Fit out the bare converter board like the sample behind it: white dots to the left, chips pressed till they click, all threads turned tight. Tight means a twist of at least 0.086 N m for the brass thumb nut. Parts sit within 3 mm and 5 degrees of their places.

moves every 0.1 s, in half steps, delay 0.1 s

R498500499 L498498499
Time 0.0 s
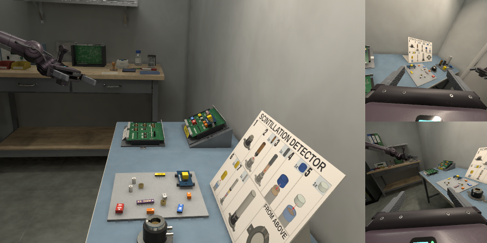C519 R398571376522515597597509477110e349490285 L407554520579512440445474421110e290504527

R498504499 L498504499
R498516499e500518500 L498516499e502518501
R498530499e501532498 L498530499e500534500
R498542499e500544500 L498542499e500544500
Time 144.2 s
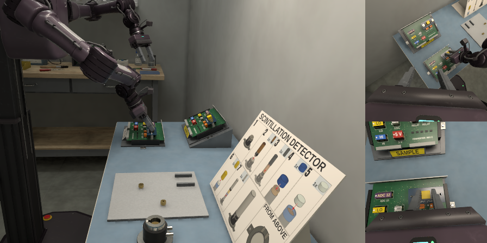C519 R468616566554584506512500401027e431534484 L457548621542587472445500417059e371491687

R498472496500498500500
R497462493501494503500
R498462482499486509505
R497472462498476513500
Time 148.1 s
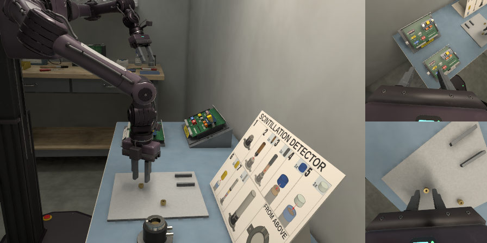C519 R467623462500600500592500460032e411511441 L457547621542587472445500417059e371491687

R497518501
hold
R498500499
R498498499500500500468
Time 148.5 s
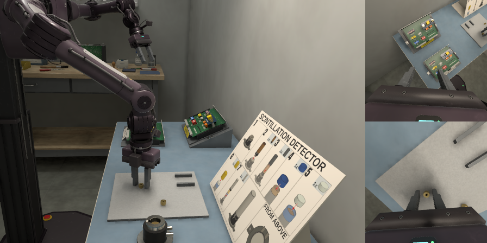C519 R467627462500600500592500461032e411512442 L457547621542587472445500417059e371491687

hold
hold
hold
hold
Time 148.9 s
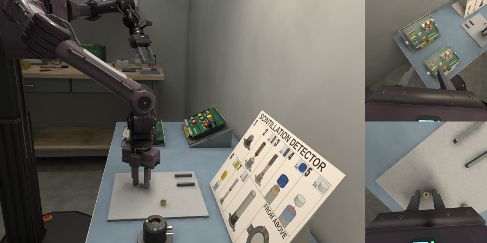C519 R467627462500600500592500461016e411512442 L457547621542587472445500417059e371491687

hold
hold
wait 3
R497488501
R497476501
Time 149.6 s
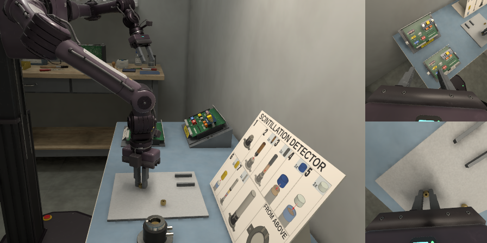C519 R467626462500600500592500461014e411511442 L457547621542587472445500417059e371491687

R498456506500498500500
R498442518500494500500
R497444551500486500500
R496456586500482500500
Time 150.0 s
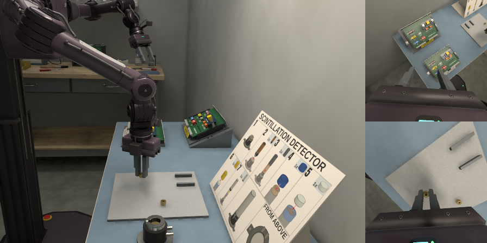C519 R467615467500600500594500466014e409508439 L457547621542587472445500417059e371491687

R495466605500482500500
R496476608500486500500e544502532
R498482609500488500500
R496484608500488500500
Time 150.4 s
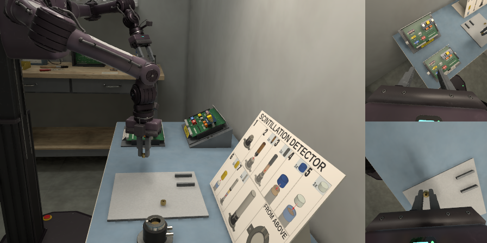C519 R467610491500600500597500477014e417508445 L457548621542587472445500417059e371492687

R494486607500488500500
R494490607500490500500
R496492608500490500500
R496494608500490500500
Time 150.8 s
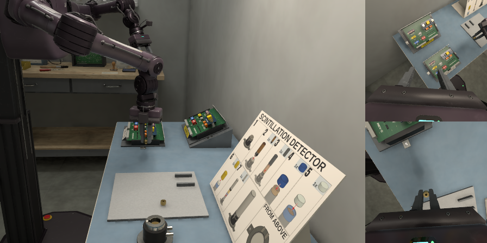C519 R466607515500600500599500485014e428511457 L457547621542587472445500417059e371492687

R496494608502490501500
R495496609502490501500e547498584
R496498608501490498500e546490593
R497498606499488497500
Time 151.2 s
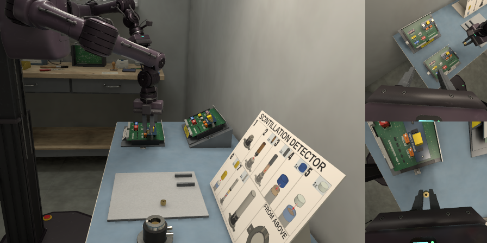C519 R466607539500600500600500493014e438512476 L457547621542587472445500417059e371491687

R495502605500488500500
R495504605500488500500
R495508605501486498500
R495510602501486498500
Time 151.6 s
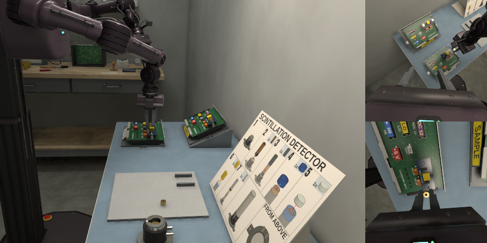C519 R465608563500600500600500503014e442514498 L457548622542587472445500417059e371491687

R495512580503486499500
R497512555502482501500
R497508527500458500500
R498500506501430498500
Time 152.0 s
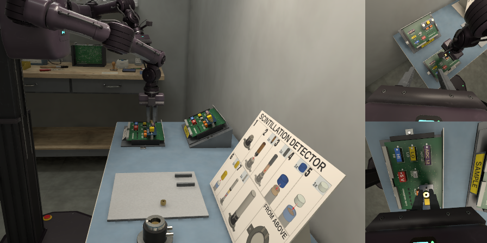C519 R465611577500600500597500523014e442514512 L457548622542587472445500417059e371491687

R499498497501420498500
R499498494500422500500
R497498498500438500500
R497498498500460500500
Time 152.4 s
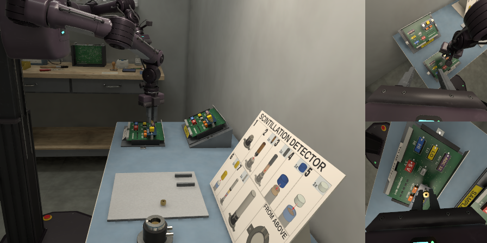C519 R465611577500600501570499571014e443510513 L457547621542587472444500417059e371491687

R498498499500480500500
hold
R498498496
hold
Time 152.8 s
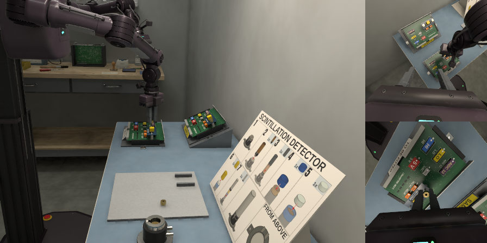C519 R465611577500600501564500577014e443509513 L457548621542587472445500417059e371491687

hold
R496504495
R496508492
R497508493
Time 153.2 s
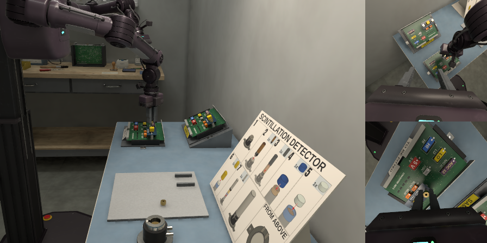C519 R465612576500600500564500577014e443510513 L457548621542587472444500417059e371491687

R499508494
R498506496
R498506499498500499500
R498510499
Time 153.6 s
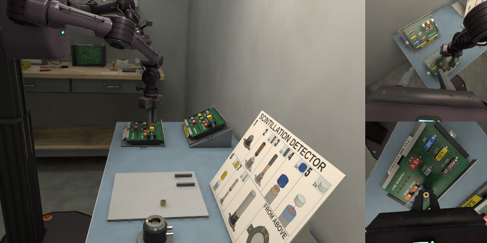C519 R465614576500600500564500577014e442511513 L457548621542587472445500417059e371491687

R497512498
R498510496
R498506496
hold
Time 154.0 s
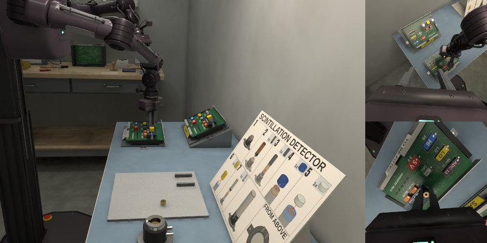C519 R465616576500600500564500577014e442512514 L457548622542587472445500417059e371491687

hold
hold
R498502496500544500500
R498502496502590501500
R498502496502604501500
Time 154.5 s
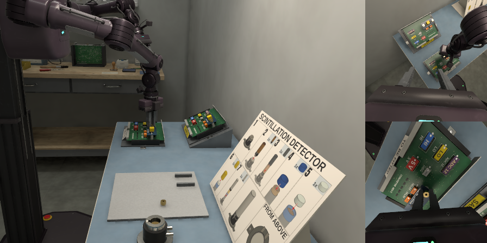C519 R465616576500600500580500560014e441514513 L457548621542587472445500417059e371491687

R496502495500606500500
R496502495500608500500
R496502495500606500500
R494500494500606500500
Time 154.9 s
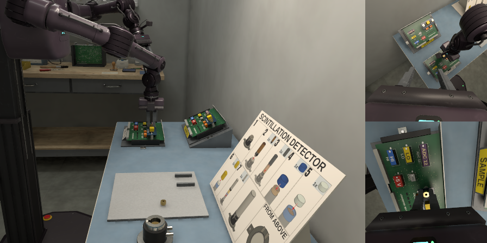C519 R465616576500600500599500484014e440520512 L457548621542587472445500417059e371491687

R493500496500606500500
R493500496502606501500
R493500496502606501500
R493500496499606502500
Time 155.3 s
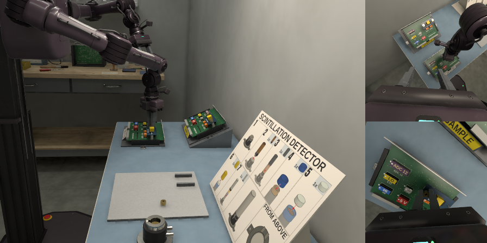C519 R465616576501600500557500418014e438526510 L457548621542587472445500417059e371491687

R492500497501606503500
R492500497502606501500e494510506
R492500497502608501500e500500507
R492500497502606501500e500502507
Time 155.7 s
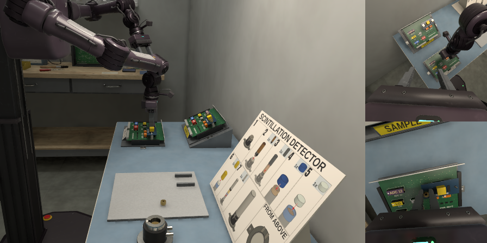C519 R465616576501600500481500402014e436528510 L457547621542587472444500417059e371491687

R491500499502606501500e500500507
R491500499502606501500e497504508
R493500500502606501500e498502506
R493500500502606501500e498502506
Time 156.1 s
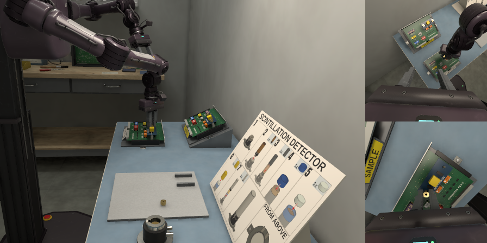C519 R465616575500600500416500446014e436528510 L457548621542587472445500417059e371491687

R493500500502606501500e498502506
R494500501502606501500e498504506
R494500501502606501500e498502506
R494500501503606499500
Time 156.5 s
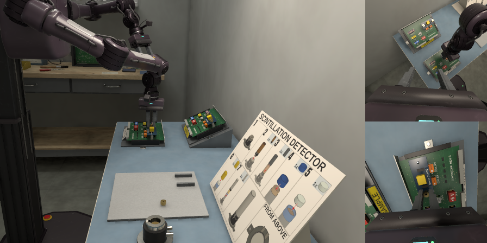C519 R465616575500600499403500524014e436529510 L457548621542587472445500417059e371491687

R494500501501606498500e498502503
R496500499502606501500e503496507
R497500501502606501500e500500507
R497500501500606500500
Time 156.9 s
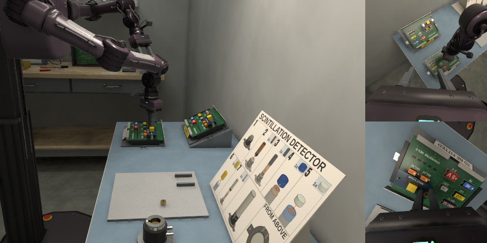C519 R465616575500600500450500587014e436529510 L457548621542587472445500417059e371491687

R498500499501598498500
R498500499501560498500
hold
R497500498500504500500
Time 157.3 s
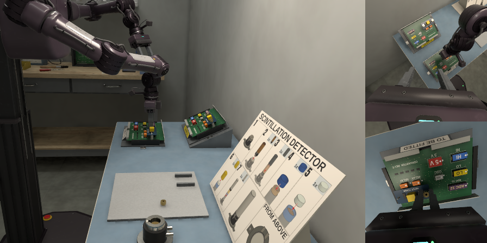C519 R465616576500600500505500600014e434532510 L457548621542587472445500417059e371491687

hold
hold
R499500497500496500510
R501498496500488500507
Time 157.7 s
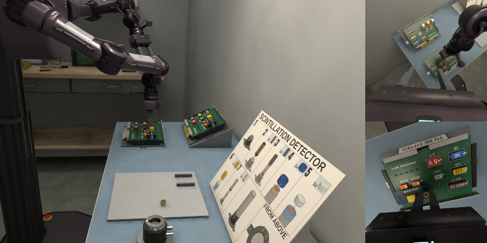C519 R465616576500600500506500600014e434532510 L457548621542587472445500417059e371491687

R501498496500454500500
R501498496500418500500
R499498497500402500500e514474504
R498498499500398500500
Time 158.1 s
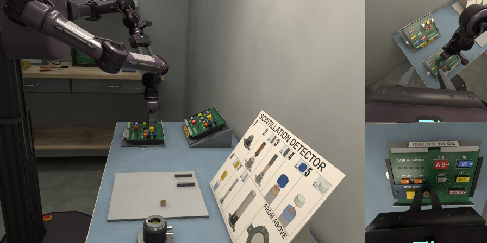C519 R465616575500600500463500593021e436529510 L457548621542587472445500417059e371491687

R498498499500398500500
R497498498500398500500
R497498498500398500500
R498498499500398500500
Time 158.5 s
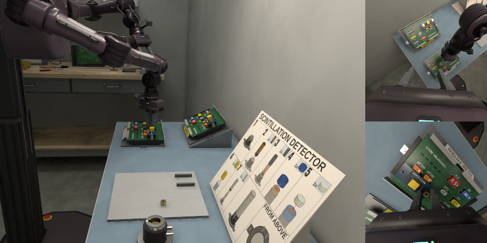C519 R465616575500600500408500540021e438524510 L457548621542587472445500417059e371491687

R498498499500398500500
R497498498500398500500e509470511
R498498499500398500500
R499498497500398500500
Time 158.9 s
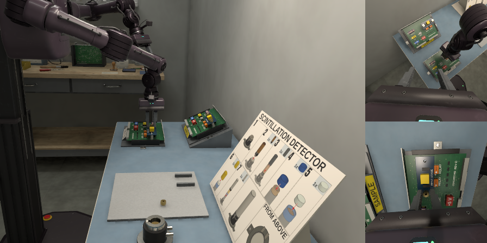C519 R465616576500600500407500464021e440518512 L457547621542587472445500417059e371491687

R498498496500398500500
R497498498500398500500
R498498499500398500500
R499498497500398500500
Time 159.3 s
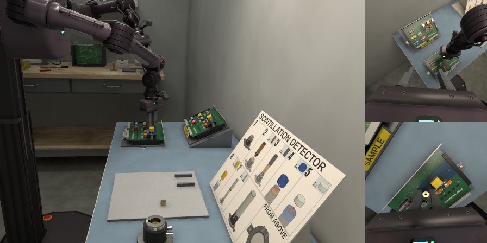C519 R465616575500600500460500408021e442513514 L457548621542587472445500417059e371491687

R497498498500398500500
R497498498500400500500e502468518
R499498497500400500500
R499498497500398500500
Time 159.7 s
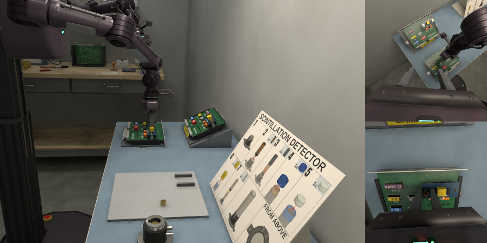C519 R465616575500600500536500407021e443506517 L457547621542587472445500417059e371491687

R497498498500398500500
R497498498500398500500
R499498497500398500500e497482515
R498498499502398501500e498496503
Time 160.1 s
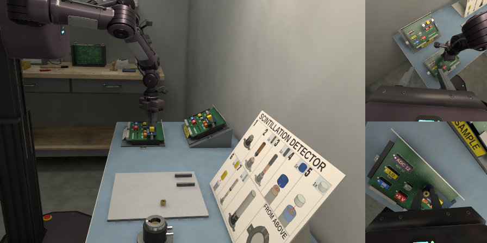C519 R465616575500600499591500459021e443500521 L457548621542587472445500417059e371491687

R497498498502400501500e501504503
R499498497500398500500e497504501
R498498496500398500500e500504507
R497498498500406500489e498500506
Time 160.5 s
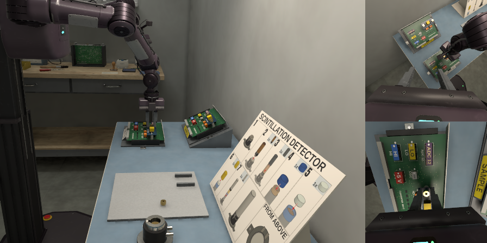C519 R465616575500600500594500535021e443500520 L457548621542587472444500417059e371491687

R498498499500442500500
R498498499500488500500
R499498497501544498500
R497500498501588498500
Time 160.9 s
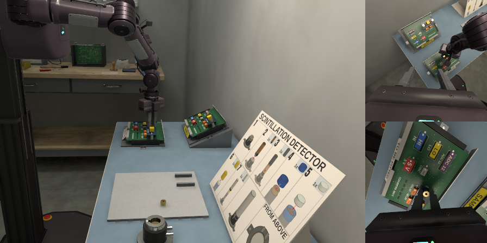C519 R465616576500600500580500560015e443501520 L457548622542587472445500417059e371491687

R498500496500606500500
R498500496502608501495
R498500496500606500500
R498500496500606500500
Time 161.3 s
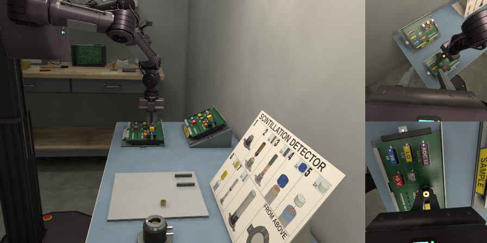C519 R465616576500600500599500485014e443508516 L457548621542587472445500417059e371491687

R498500496500608500500
R498498496500608500500
R498498496500608500500
R498498496500606500500
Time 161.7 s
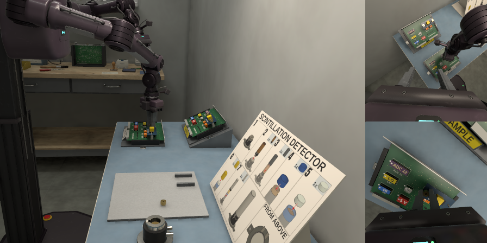C519 R465616576500600500556500417014e441515513 L457548622542587472445500417059e371491687

R498498496500606500500
R498498496501608498500
R498498496501608498500
R498498496500608500500
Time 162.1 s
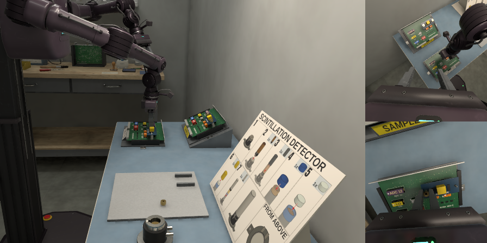C519 R465616576500600500478500402014e439522511 L457548622542587472445500417059e371491687

R498498496500608500500
R498498496500606500500
R498498496500606500500
R498498496500608500500
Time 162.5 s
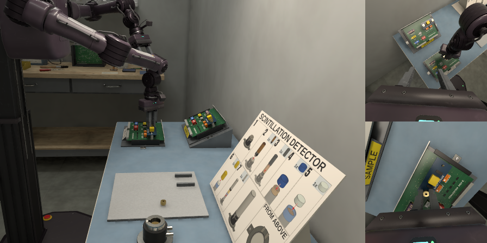C519 R465616576500600500414500450014e437527510 L457548622542587472445500417059e371491687

R498498496500608500500e495508504
R498498496500606500500e498500503
R498498496500606500500e498500506
R498498496500608500500e498500503
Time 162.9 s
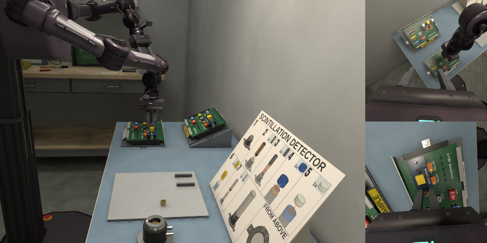C519 R465616576500600500404500529014e436529510 L457547622542587472445500417059e371491687

R498498496501608498500e501498506
R498498496500608500500
R498498496500608500500e500500507
R498498496500606500500
